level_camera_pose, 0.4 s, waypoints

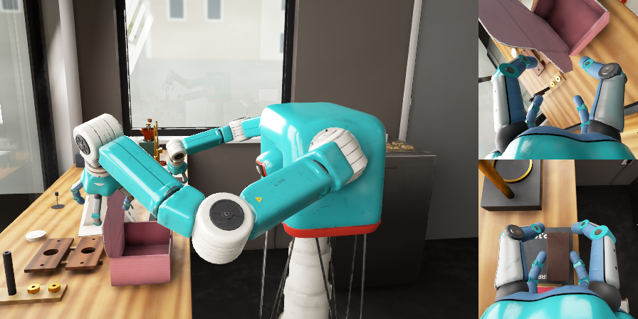R -272 511 1710, -9 73 68, 76 49 -43, 59, tips 0 -35 123, 35 0 123, 0 37 124, -36 0 123. L -301 314 835, -20 82 54, 98 17 10, 83, tips 0 48 123, 48 0 123, 0 -48 123, -48 0 123. Base. Camera 571, 0 24 97, 100 -1 0
R432628678491573568576549457059t500500500i500500500m500500500r500500500 L425579459480582554598517510083t500500500i500500500m500500500r500500500 B500500500

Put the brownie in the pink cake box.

R432614659478573565583549472057i501500500m500499500r501500500
